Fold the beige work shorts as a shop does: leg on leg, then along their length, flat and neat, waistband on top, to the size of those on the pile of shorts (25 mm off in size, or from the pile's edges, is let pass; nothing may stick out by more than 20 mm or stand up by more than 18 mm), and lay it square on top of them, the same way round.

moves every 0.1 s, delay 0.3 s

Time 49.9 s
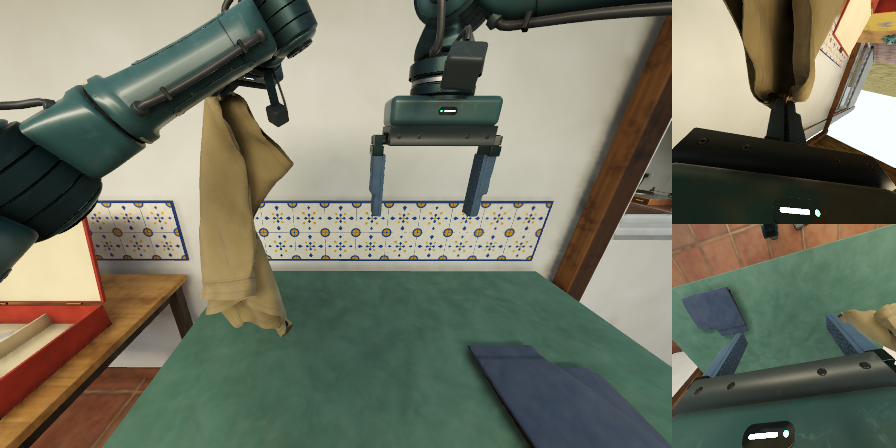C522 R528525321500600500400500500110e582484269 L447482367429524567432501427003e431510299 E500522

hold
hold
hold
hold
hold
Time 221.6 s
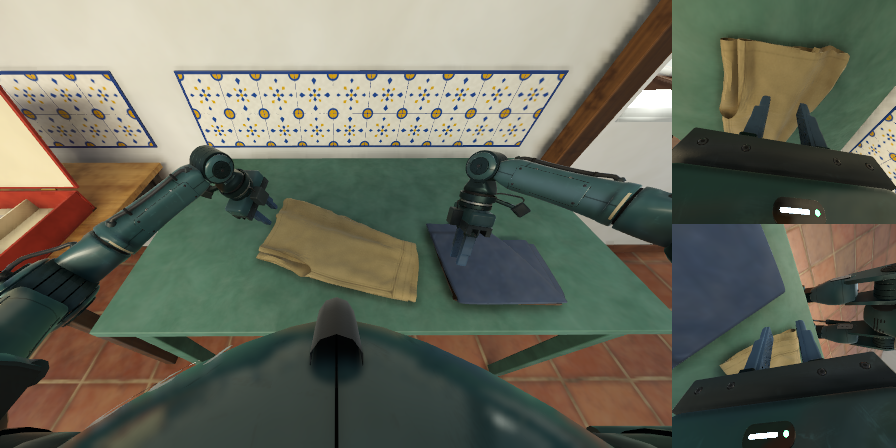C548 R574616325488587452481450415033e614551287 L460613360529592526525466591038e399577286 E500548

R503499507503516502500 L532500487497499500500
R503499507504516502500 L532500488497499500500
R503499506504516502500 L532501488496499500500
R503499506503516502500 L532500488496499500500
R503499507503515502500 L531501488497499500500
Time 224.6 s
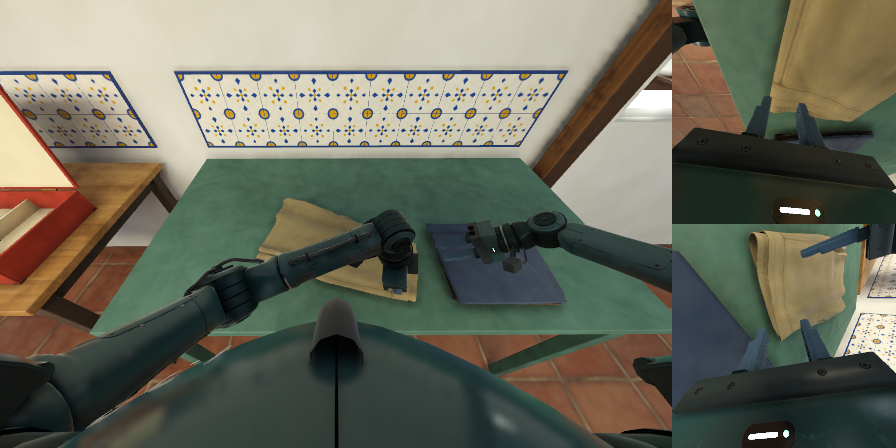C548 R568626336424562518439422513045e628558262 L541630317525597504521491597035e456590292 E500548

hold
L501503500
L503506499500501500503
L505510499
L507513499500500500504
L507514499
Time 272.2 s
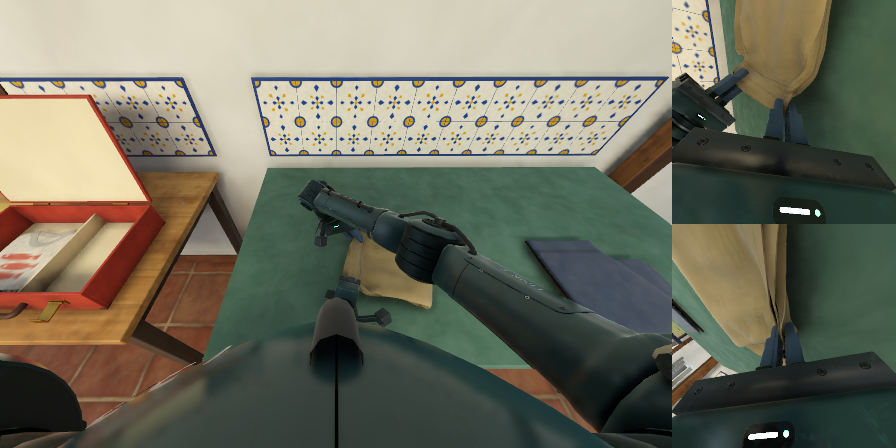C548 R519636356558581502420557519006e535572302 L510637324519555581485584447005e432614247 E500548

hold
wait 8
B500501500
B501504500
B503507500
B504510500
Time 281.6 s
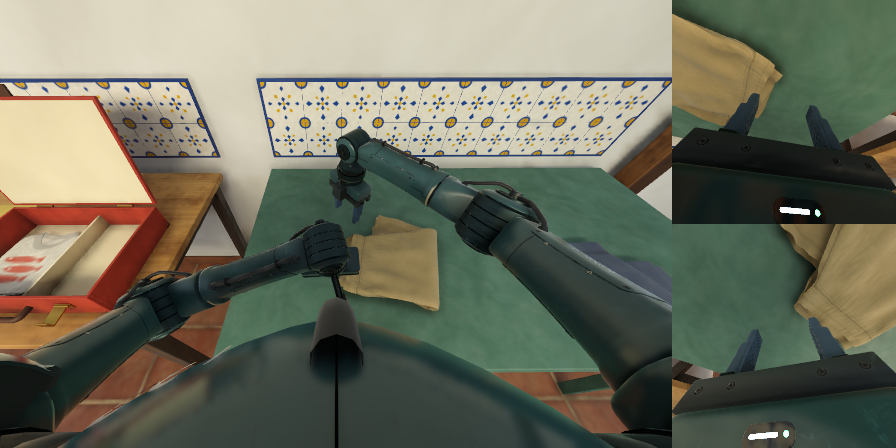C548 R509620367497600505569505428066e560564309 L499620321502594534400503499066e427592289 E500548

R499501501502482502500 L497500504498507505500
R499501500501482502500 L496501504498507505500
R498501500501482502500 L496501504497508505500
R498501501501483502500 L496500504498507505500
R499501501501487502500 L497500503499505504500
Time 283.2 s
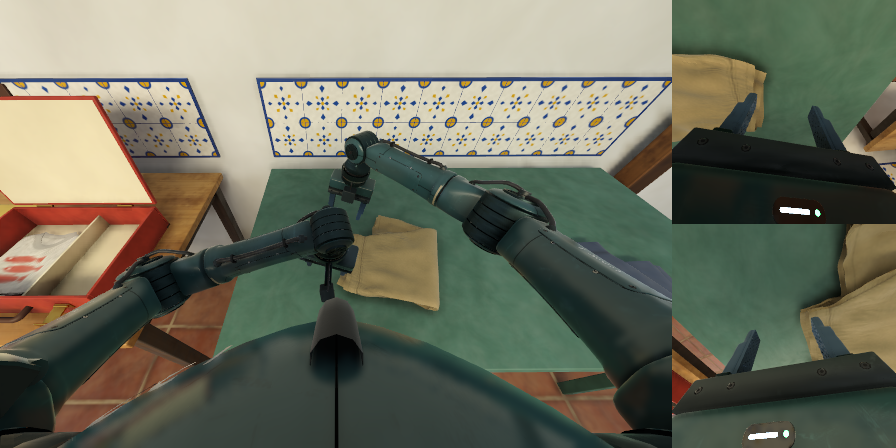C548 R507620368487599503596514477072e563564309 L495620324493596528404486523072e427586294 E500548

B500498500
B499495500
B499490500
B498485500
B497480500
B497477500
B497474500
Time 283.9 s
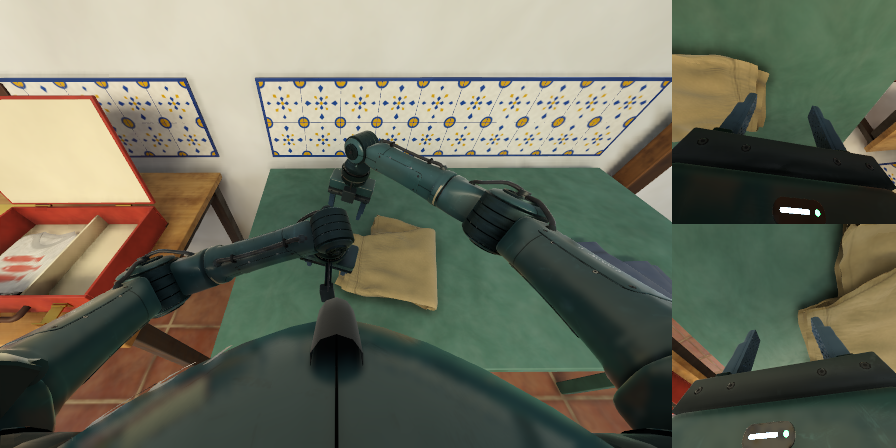C548 R507620368487599503596514477072e564564309 L496620324493596528404486523072e428586294 E500548

B496471500
B495468500
B495465500
B495464500
B495462500
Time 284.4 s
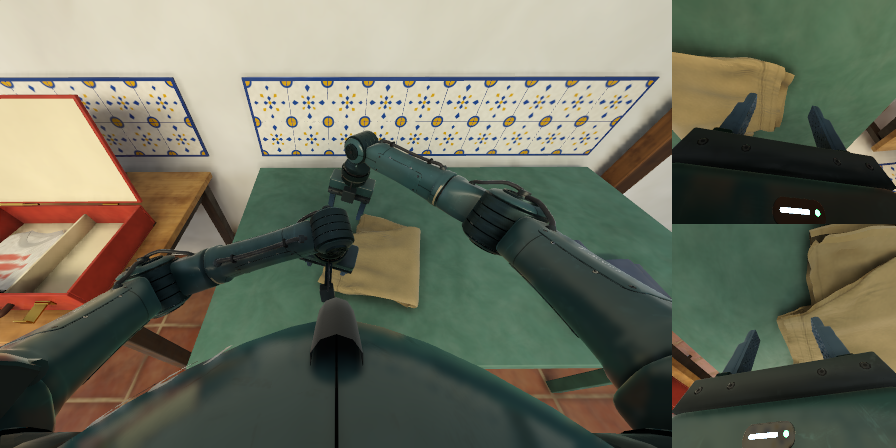C548 R507621368487599503596514477072e565564308 L496621324493596528404486523072e429586294 E500548

B495462500
B495461500
B495461500
B495461500
B495463500
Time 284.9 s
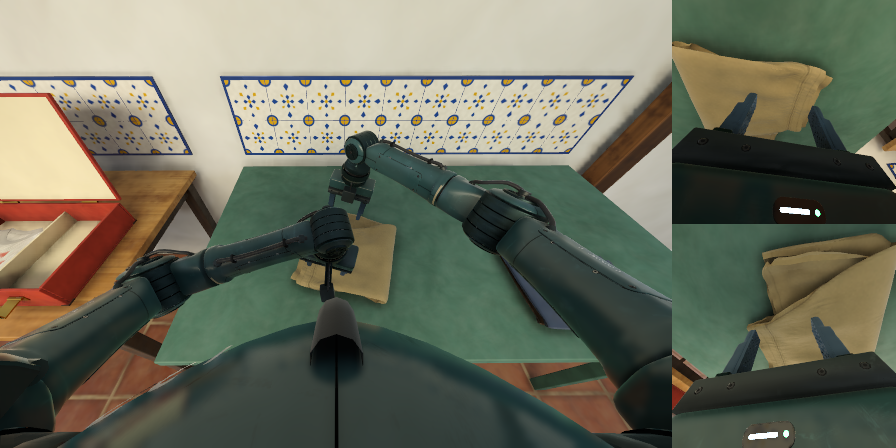C548 R507620368487599503596514477072e565564308 L495620324493596528404486523072e429586294 E500548

B495464500
B495467500
B496469500
B496472500
B497475500
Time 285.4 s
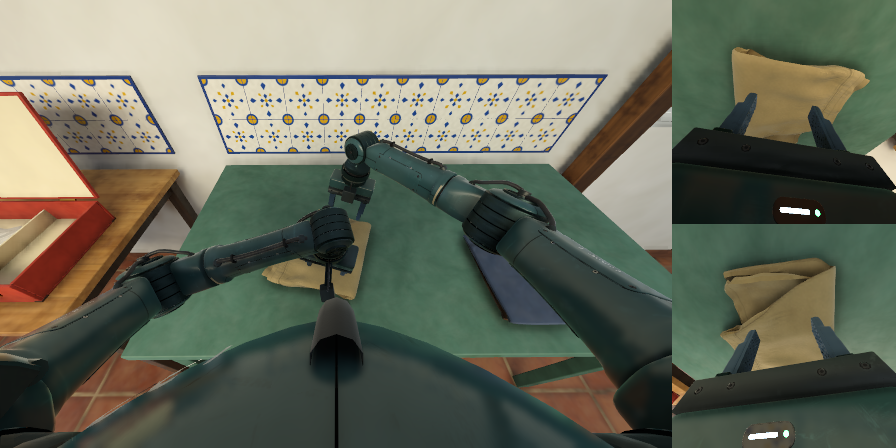C548 R507620368487599503596514477072e565564308 L495620324493596528404486523072e429586294 E500548

B497479500
B498483500
R499500500 B498487500
B499491500
B499495500
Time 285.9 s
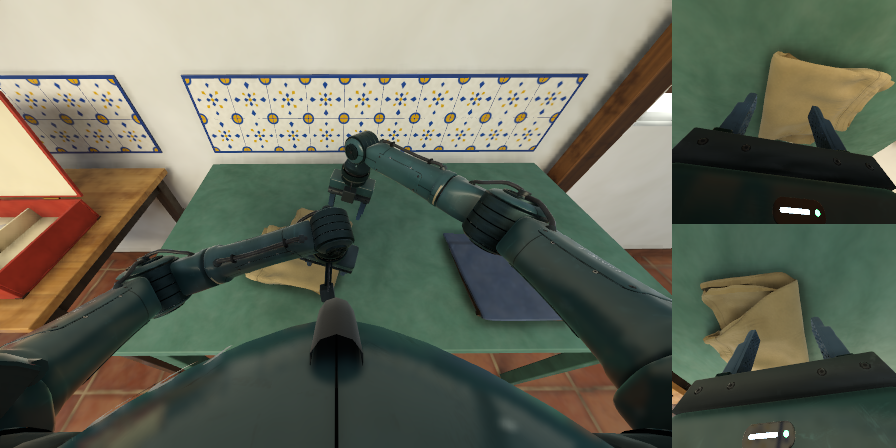C548 R507620368486599503596514477072e564564309 L495620324493596528404486523072e428586294 E500548

hold
hold
hold
hold
R500500500500500500497 L500500500500500500497
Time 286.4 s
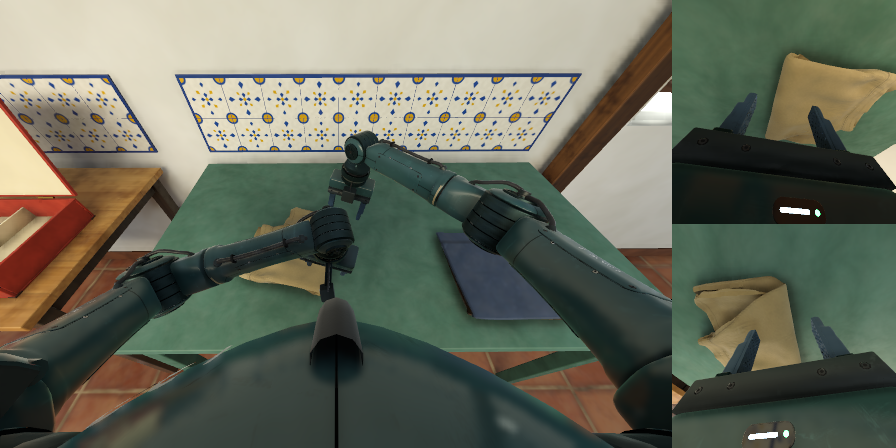C548 R507620368487599503596514477072e563564309 L495620324493596528404486523072e427586294 E500548

R500503500 L499503500499500501500
R499506501500500501494 L499506501498500502492
R499511501501500502500 L498510501496499503500
R498513501501500503494 L497513501495499504494
R498515502501500503500 L497515501495499504500
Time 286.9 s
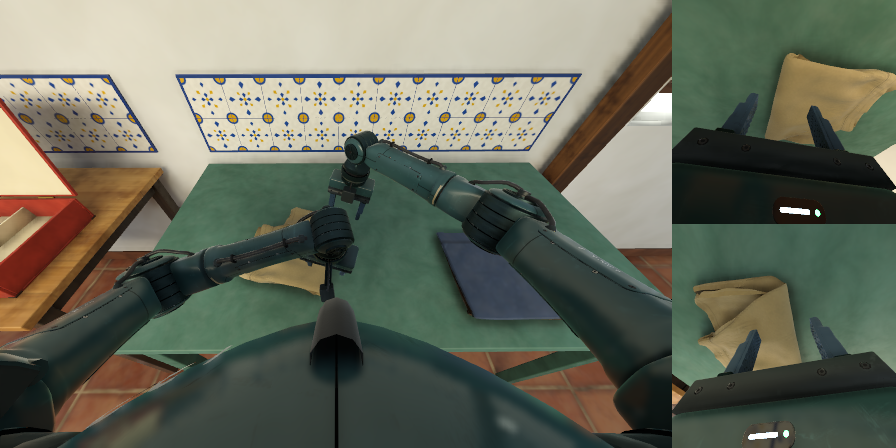C548 R507621368486599503596514477065e563564309 L495621324492596528404485523065e428587294 E500548

R498514502501500503494 L498515501495499504494
R498515501501500503500 L497515501495499504500
R499515501500500503497 L497515501495499505497
R499515501500500503500 L498515501495499504500
R499515501501500503500 L499514501496499504500
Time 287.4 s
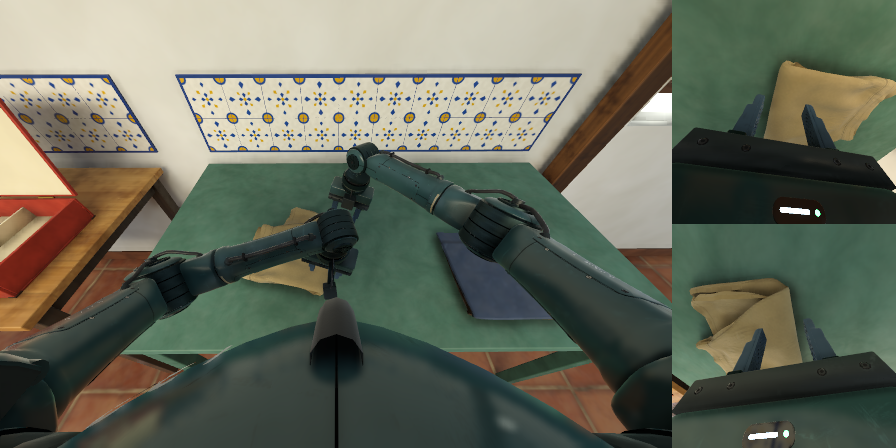C548 R506629369481598505595520477051e562568307 L494629325484597518405480523051e431588294 E500548

R500515501501500503500 L499514500497499503500
R500514500 L500514500497499503497
R499511500 L500511500
R500507500501500501497 L500507500499500501500
L500504500
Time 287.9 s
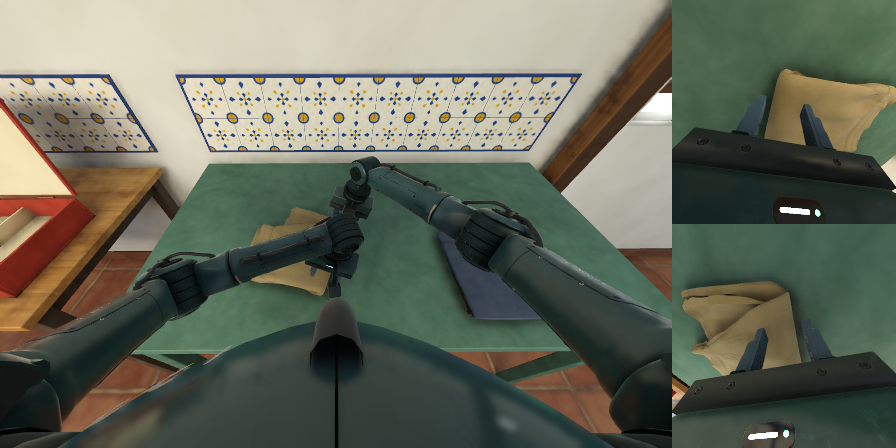C548 R505637369476597505594525478048e561572305 L493637326477597510406475523045e435589294 E500548

hold
L500500500
hold
hold
hold
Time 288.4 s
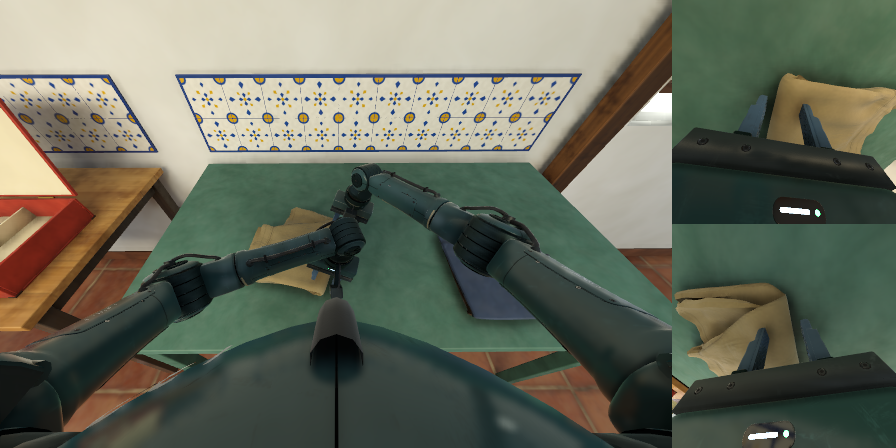C548 R505639369475597506594526478045e562573305 L493639326476597509406474523045e435589294 E500548

R500501500
R500502500 L500502500
R500504500 L500503500
R500504500 L500504500
R500504500 L500504500
R500503500 L500504500
R500504500 L500503500
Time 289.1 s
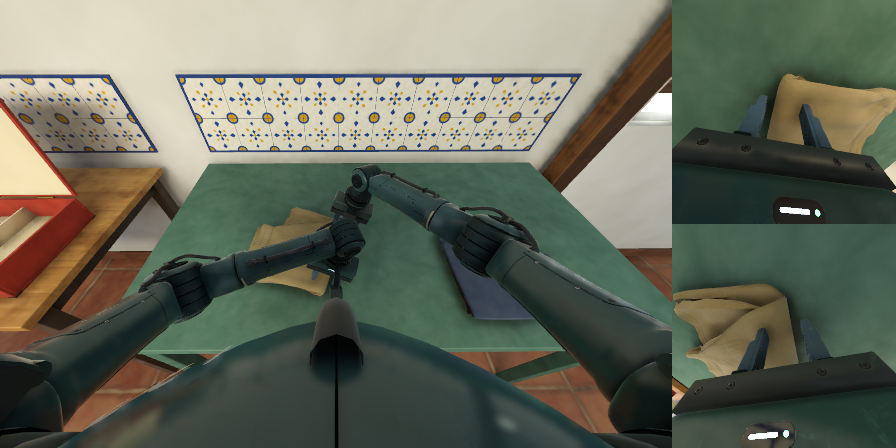C548 R505640369475597506594526478045e561573305 L493640326476597509406475523045e435589294 E500548

R500504500 L500503500
R499504500 L500504500
R499503500 L500504500
R500503500 L500504500
R500500500 L500500500
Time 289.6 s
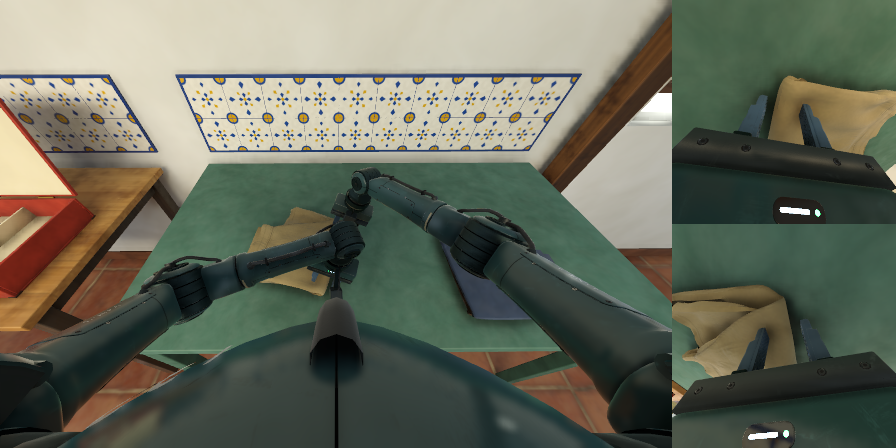C548 R505642369475597506594526478045e560574304 L493642326476597509406474523045e435590293 E500548

hold
hold
hold
hold
hold
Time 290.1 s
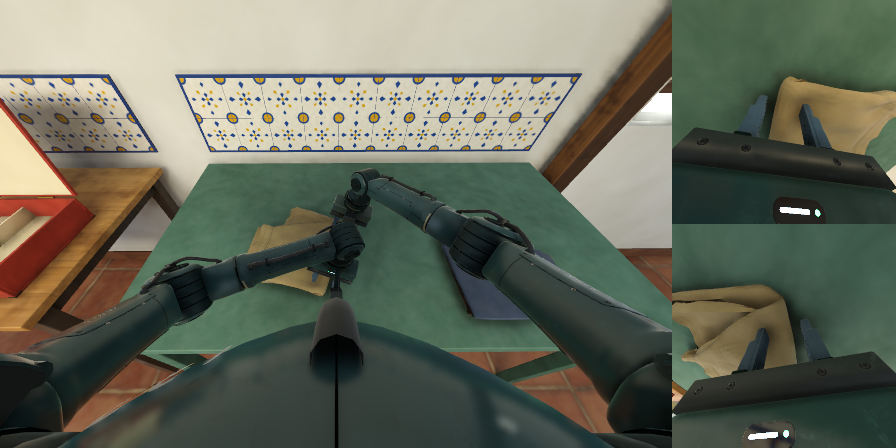C548 R505642369475597506594526478045e560574304 L493642326476597510406474523045e436590293 E500548

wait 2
R501501500
R501502500
R500503500
hold
R500502500
R500503500
R500503500
R500502500
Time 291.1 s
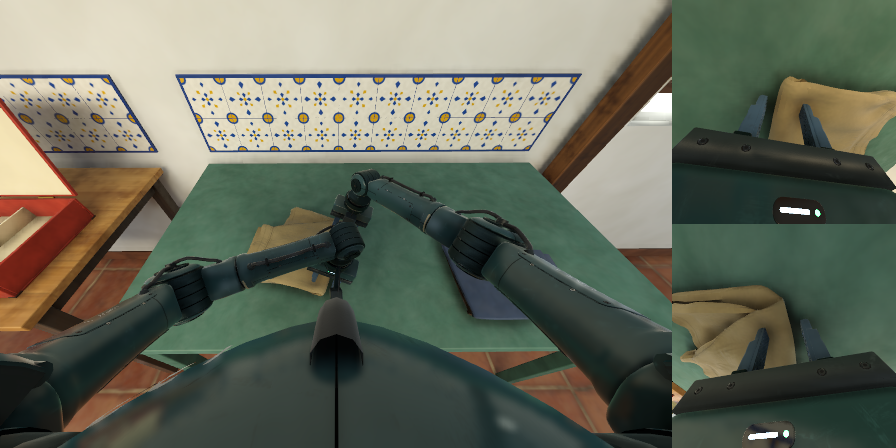C548 R505643369475597506594526478045e560574304 L493642326476597510406474523045e436590293 E500548

R500500500
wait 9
R500501500500500500497 L499500500500500500496
R499501501 L498500501500500500493
R498501501500500500496 L498501501
R498500501500500501492 L498501501500500501496
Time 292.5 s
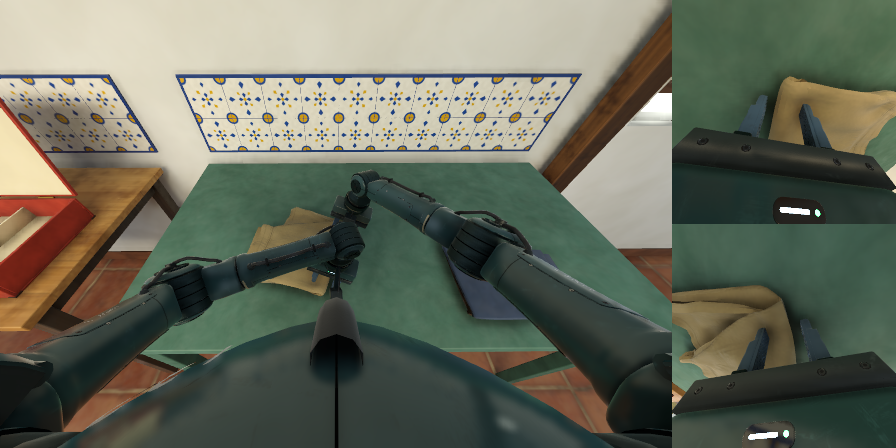C548 R505643369475597506594526478045e559574304 L493642326476597510406474523045e435590293 E500548

R498501501 L498501500
R499502500500501501496 L498500500500500501494
R498501500500501502500 L498500500501500502500
R499501501500500502494 L498501501501500502497
R498501501501500502500 L498501501500500502500
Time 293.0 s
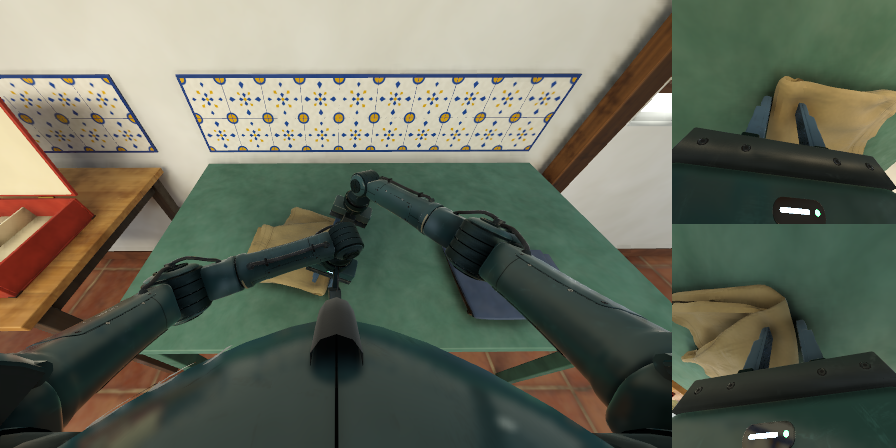C548 R504644369473596506593528478031e558575304 L492642326475596510406473523029e435590293 E500548

R498501501501500502496 L498500501500500503495
R499501501501500502500 L498500500501500503500
R499501501500500503496 L498500500501500503496
R498500501501500503500 L497500501501500503500
R498500501501500503495 L497501501500500504494
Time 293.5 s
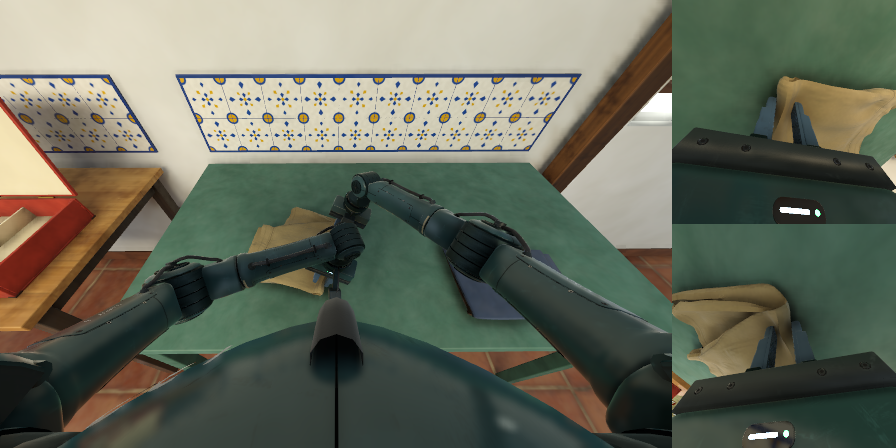C548 R503644370469595508592532478022e559575304 L491642326470595511408468522022e436590294 E500548

R498500501501500504500 L497501501500500504500
R497500501501500504495 L497500500501500504495
R497500501501500504500 L497500500501500504500
R498500501501500504500 L498501501501500505494
R499501501501500503500 L498501501501500503494
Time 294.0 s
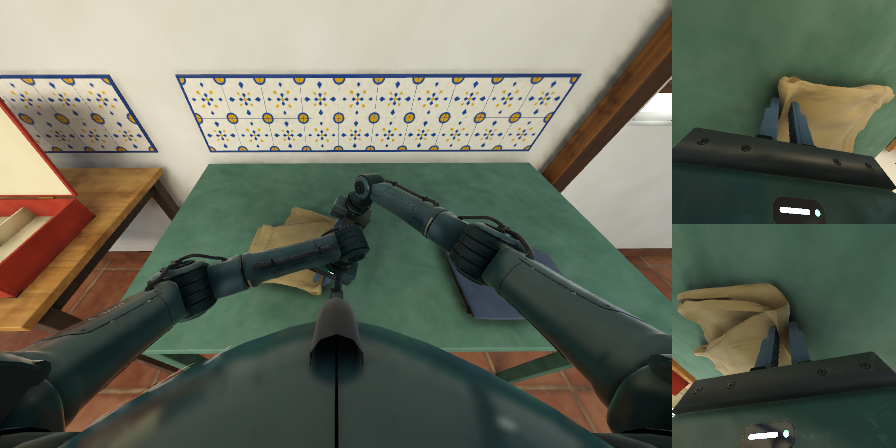C548 R502643370463593509590538478013e561577303 L490642327465593512410463522012e438589294 E500548

L499502500500500501500
R499500501500500500496 L499502500
R499500501500501500509
hold
R500502500500500500500
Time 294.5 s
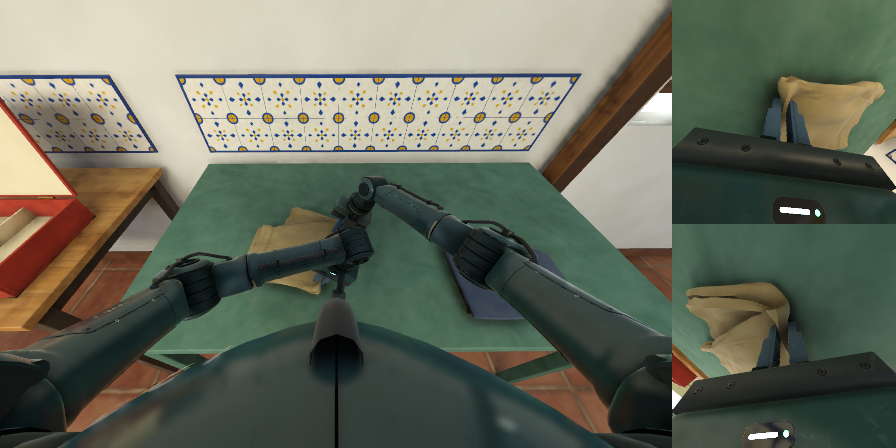C548 R501643370459591510588542479010e562578302 L489641327460591514412458522009e440589295 E500548

hold
hold
L500500500
hold
hold
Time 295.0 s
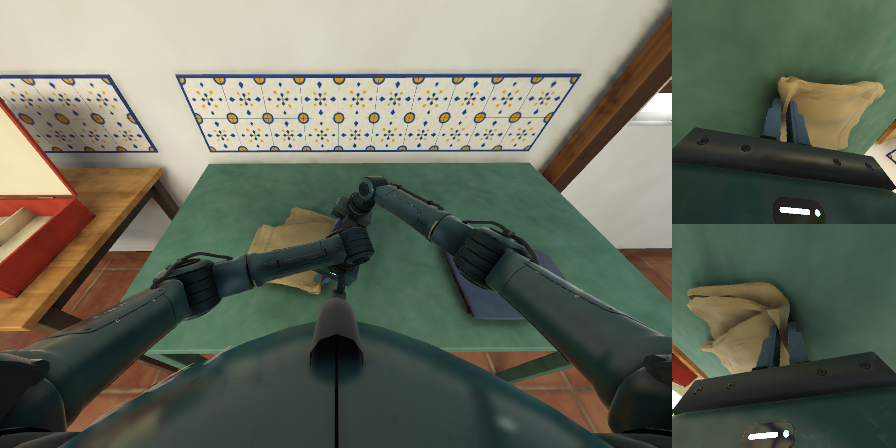C548 R501643370459591510588542479012e562578302 L489641327460591514412458522009e440589295 E500548

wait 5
R500500500500500500494
R500500500500500500494
R500501500500500500495
hold
hold
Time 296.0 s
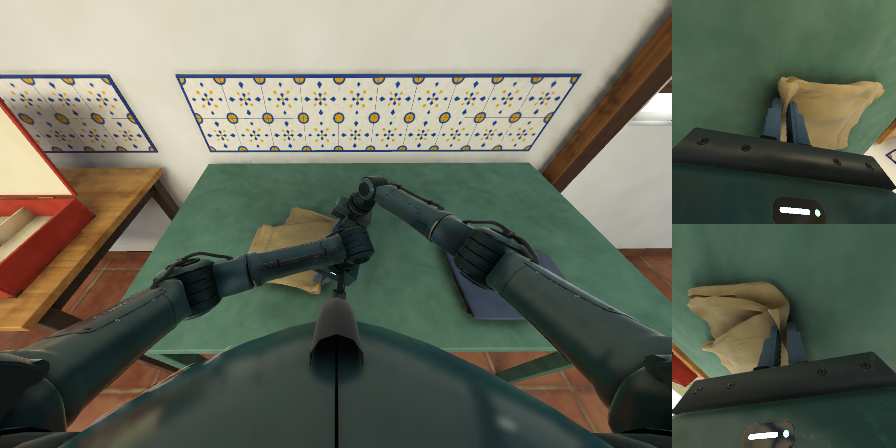C548 R501643370459591510588543479008e563578302 L489641327460591514412458522009e440589295 E500548

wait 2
R499499501 L498498501
R498495502500502499500 L497494502499501500500
R496489504499503499500 L494488504e493490507
R496484504499503499500 L493483505499502500500e490484512
R494481505500503499500 L492480506498502500500e488480514
R495481505500503499500 L491481506498502500500e489480513
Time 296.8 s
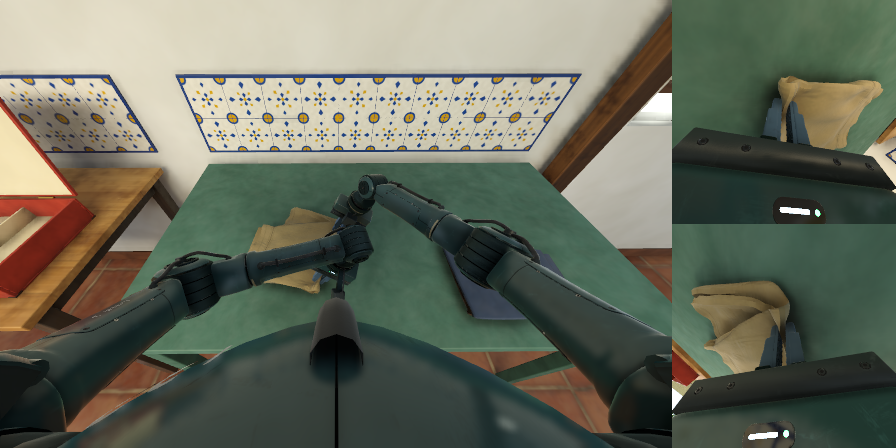C548 R500640370459591510588542477007e563577302 L488638327460591513412458523008e438587296 E500548

R495480504500504499500 L492481506499503500500e489478513
R496481504500505500500 L491482506499504500500e488478512
R498482504500506500500 L491482507499505500500e489477511
R500482504500506500500 L491482507499506500500e489476510
R500481504500506500500 L492482507500506501500e489475510
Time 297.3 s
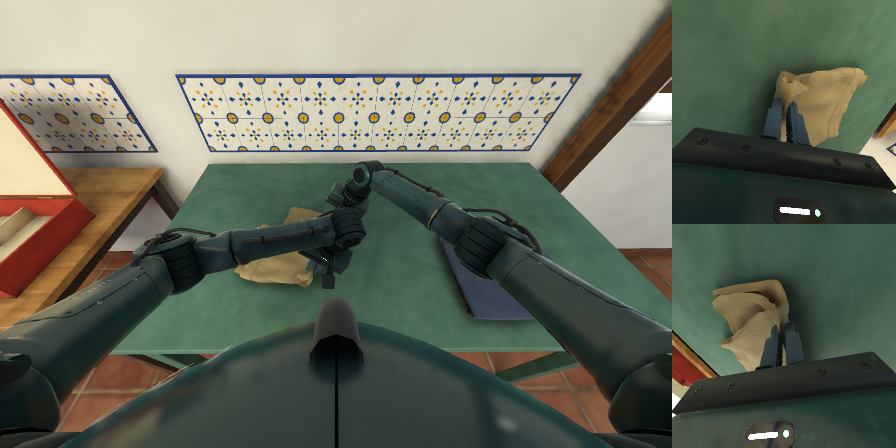C548 R498631372461591512587540472007e562573305 L484629330461591513413459528008e432576303 E500548

R500482504500507501500 L491483508500506501500e489474509
R501482504500507501500 L491483508500507501500e489473508
R501482504500507501500 L491482509500507501500e489474506
R501482503501508500500 L492482508500508500500e490474505
R502481503501508500500 L491482509500508500500e489473504
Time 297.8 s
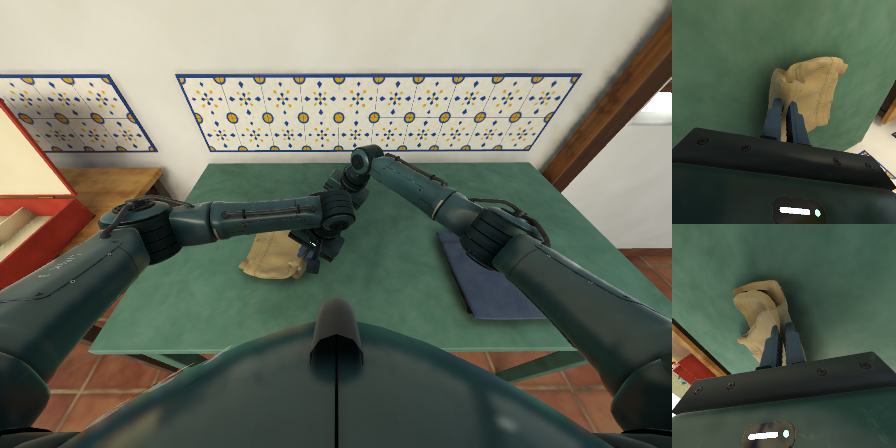C548 R498622374463591517583541462007e565570306 L479620334462591517417458537008e426563308 E500548

R503482502500508501500 L492482509500508501500e491477503
R504482502500509501500 L493483510500509501500
R505482502501510501500 L494483511501510501500
R505482501501510501500 L494482511501510501500
R506483501501510501500 L494482512501510501500
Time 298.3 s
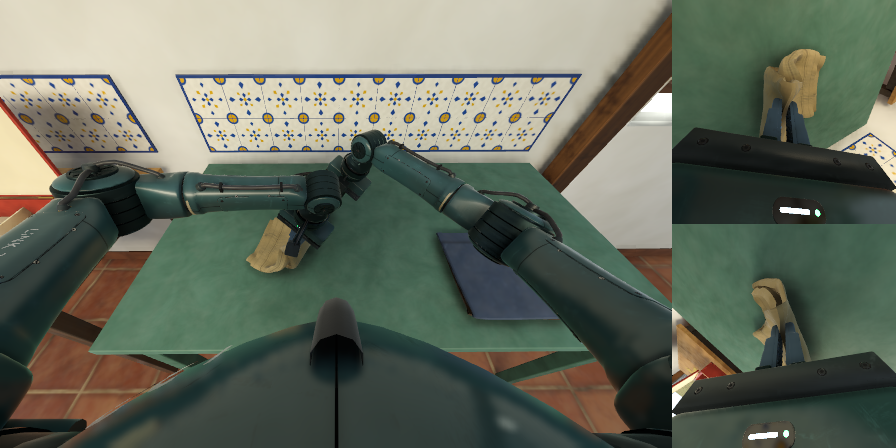C548 R499612376465591523576542451007e568567307 L475611338464591523424458549008e421551309 E500548

R506483501501510501500 L495483512501510501500
R507482500501510501500 L495483512501510501500
R507482500500510501500 L495483512501511501500
R507482501501511501500 L495483512501511501500
R506483500501511501500 L495483512501510501500
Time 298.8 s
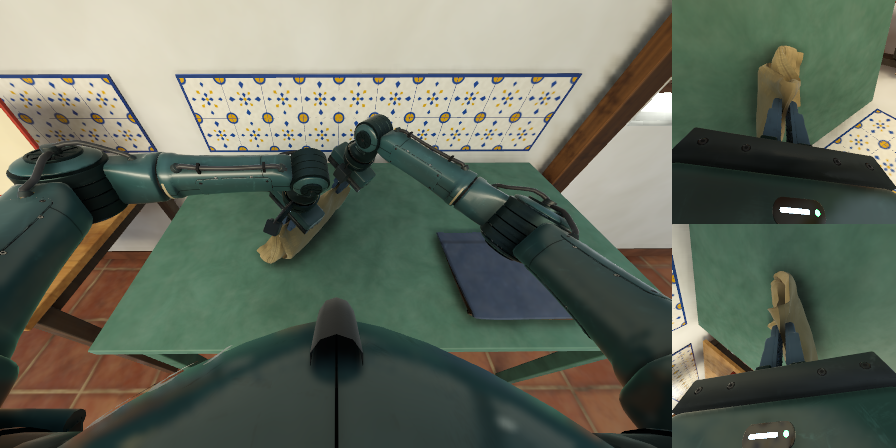C548 R502603376468590531565544439007e572565307 L472602344468590530435456561008e416545309 E500548

R506483500501510501500 L496483512501510501500
R507483500501510501500 L497484512501511501500
R508484501501511501500 L498484513502511501500
R507485500501511501500 L499485514502511501500
R507485500501510501500 L501485515502510501500
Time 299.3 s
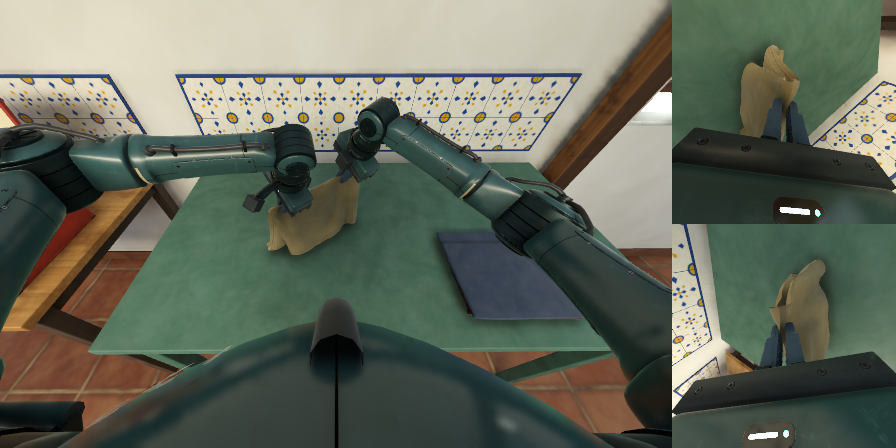C548 R506593377474589539550546427007e575562307 L469592352474589538450454573008e412539307 E500548

R507485500501510500500 L502486515502510501500
R507486500502511500500 L502486516502511501500
R507487500502511500500 L502486516502511501500
R507487500502510501500 L502487515501510500500
R507486500501510501500 L502487515501510500500
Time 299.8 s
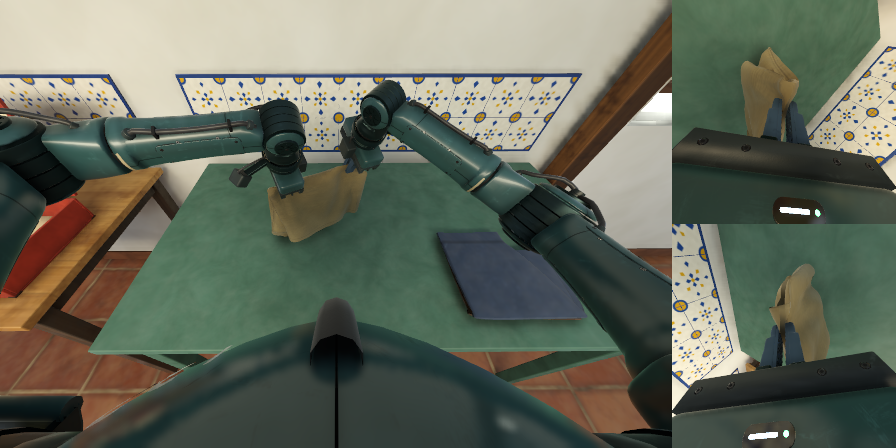C548 R509586377481588544536548420006e576560308 L470585358480587545464451579008e410536306 E500548

R508487500501511501500 L502487515502510501500
R507487500502511500500 L502486515502511501500
R507487499502510500500 L503486515502511501500
R507486499501510500500 L502486516502511500500
R508486500501511501500 L503487515502510500500
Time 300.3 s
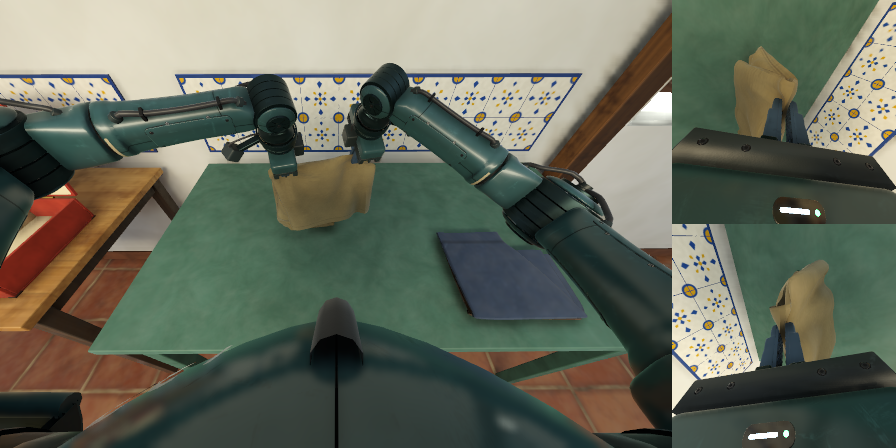C548 R513579377489586550520551416006e576558308 L471579367488586550480449583008e409533306 E500548

R507487500502511501500 L502487514502510501500
R505490499501508500500 L502490511502508501500
R503493499501505500500 L501493507501505500500
R502497500 L500497503
R501499500
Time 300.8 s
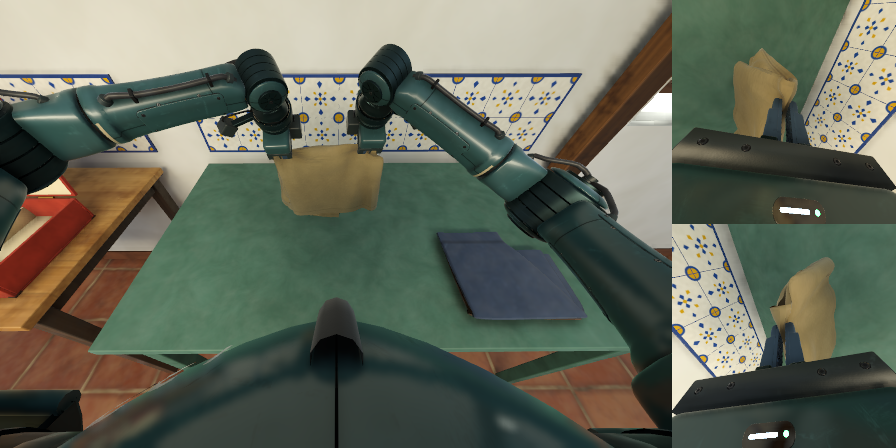C548 R517572377499584554503554416006e576555309 L472571375498584554497446584008e409531306 E500548

hold
hold
hold
hold
hold
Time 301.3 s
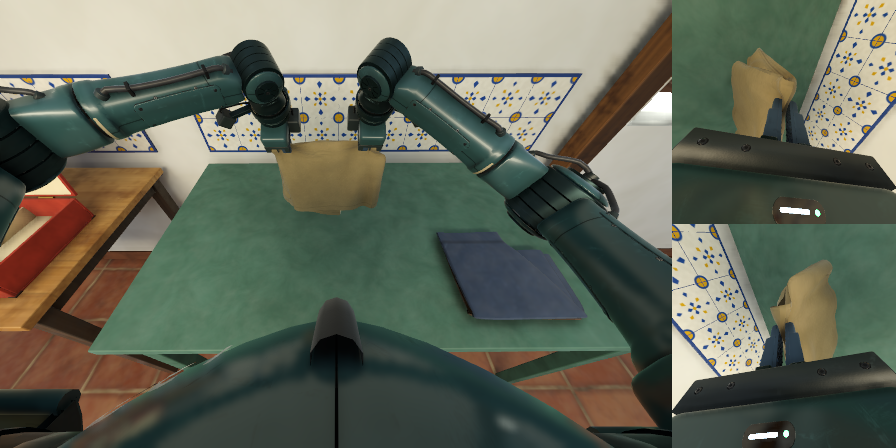C548 R517571377500584554501554416006e576554309 L473571376499584554498446584008e409531306 E500548

hold
hold
L500499500
hold
hold
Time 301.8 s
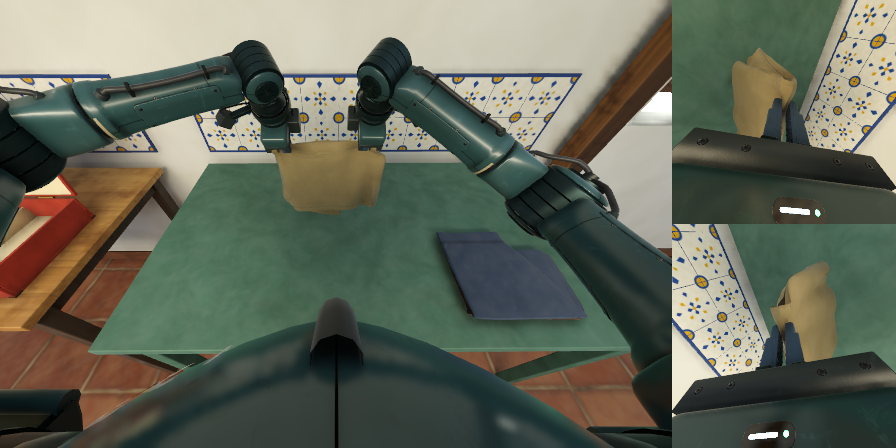C548 R517571377500584554501554416006e576554309 L473571376499584554498446584008e409531306 E500548

hold
hold
hold
hold
hold
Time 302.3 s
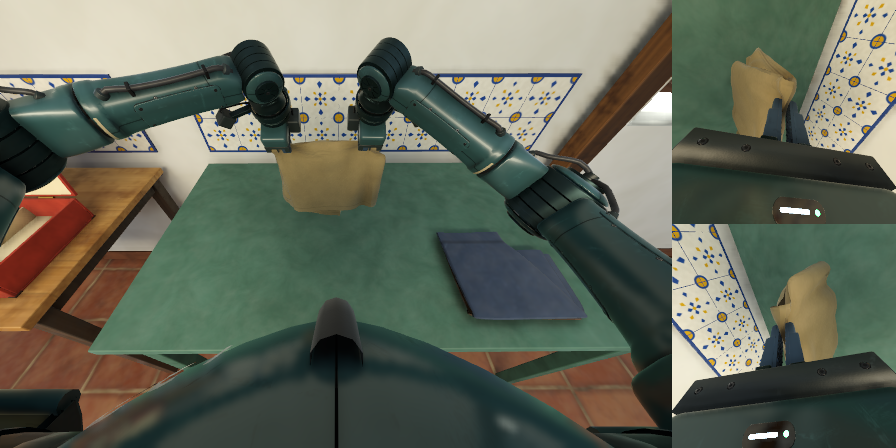C548 R517571377500584554501554416006e576554309 L473571376499584554498446584008e409531306 E500548

hold
R501499503 L500500503
R501499507 L500499506
R501498511 L500499511
R501498514 L500498514
R501498515 L500498516
R501498516 L500498516501501501500
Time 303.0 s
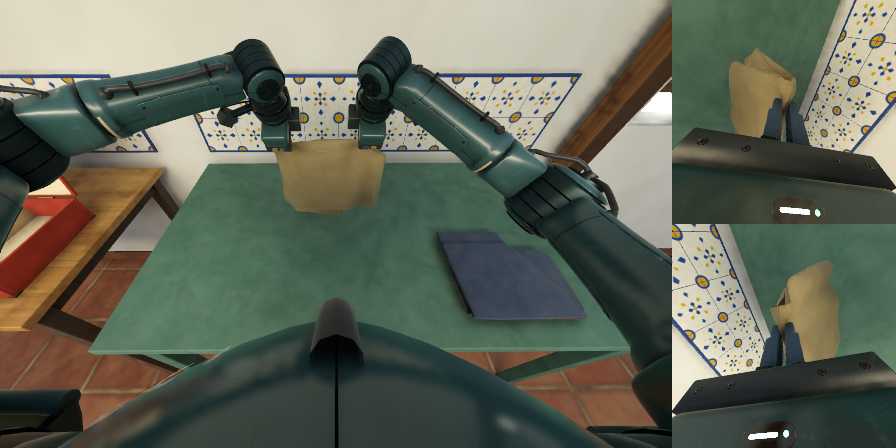C548 R518571379500584554501554416006e575554310 L473570378499584554498446584008e411531306 E500548

R501498516 L501498516
R501498516 L500498516
R502498515 L500498516
R501497515 L500498516
R501497516 L501498516
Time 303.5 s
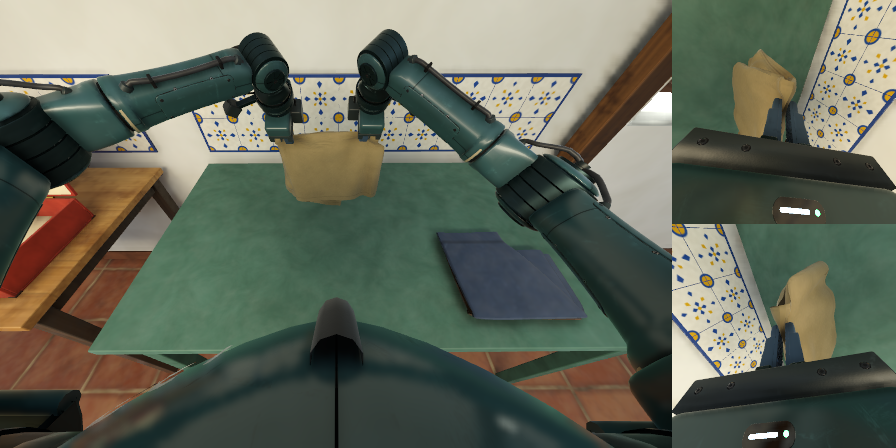C548 R518570388500584554501554416006e570551311 L473570387499584554499446584008e416532309 E500548

R502498515 L500498515
R501499511 L500499511
R501499507 L500499507
R501499503 L500499503
R501499501
